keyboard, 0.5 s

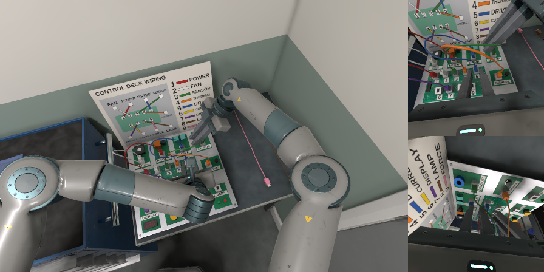R -72 695 378, -57 80 -19, 33 1 -94, 17. L -93 711 281, -19 71 67, 96 -1 28, 22. Base. Camera 805, -4 87 49, 100 5 0

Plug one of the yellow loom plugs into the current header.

R> d94 r57 s12 i7 q12 l13 x5 L> d17 r45 s59
